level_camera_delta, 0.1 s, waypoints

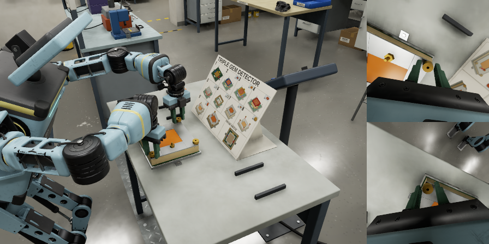R -151 684 851, 0 100 0, -87 0 48, 33. L -58 683 1085, 0 100 0, 79 0 61, 33. Base. Camera 749, -3 54 84, 100 5 0

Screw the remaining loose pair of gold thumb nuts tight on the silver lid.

R500500500500500500467 L501500500499500501467 B500500500
